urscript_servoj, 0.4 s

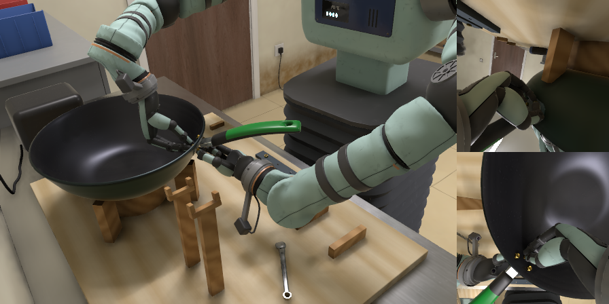R joints 74 38 -61 74 134 -103 132, 497 -47 1005, -51 72 -47, 30 -36 -88, 0, tips 11 38 103, 18 43 105, 4 44 105. L joints 76 37 -110 81 -106 -66 99, 486 -37 996, 55 -72 42, 67 68 30, 0, tips 15 -29 90, 16 -45 92, 6 -37 60. Torso joints 302. Base. Camera 831 484 1397, -52 -65 -56, -75 66 -7
servoj([1.2870, 0.6686, -1.0618, 1.2839, 2.3329, -1.7955, 2.3034]) # right
rq_move(255) # right
set_thumb([0.011, 0.038, 0.103]) # right
set_index([0.018, 0.043, 0.105]) # right
set_middle([0.004, 0.044, 0.105]) # right
servoj([1.3350, 0.6465, -1.9175, 1.4211, -1.8566, -1.1505, 1.7288]) # left
rq_move(255) # left
set_thumb([0.015, -0.029, 0.090]) # left
set_index([0.016, -0.045, 0.092]) # left
set_middle([0.006, -0.037, 0.060]) # left
set_torso([0.302])
set_base([0.000, 0.000, 0.0000])

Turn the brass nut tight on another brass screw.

servoj([1.2852, 0.6645, -1.0636, 1.2882, 2.3270, -1.7898, 2.3067]) # right
set_thumb([0.013, 0.041, 0.102]) # right
set_index([0.017, 0.041, 0.104]) # right
set_middle([0.004, 0.043, 0.105]) # right
servoj([1.3497, 0.7162, -1.8888, 1.5971, -1.7677, -0.8117, 0.9851]) # left
set_thumb([0.015, -0.038, 0.086]) # left
set_index([0.017, -0.038, 0.088]) # left
set_middle([0.006, -0.037, 0.057]) # left
set_base([0.000, 0.000, 0.0002])
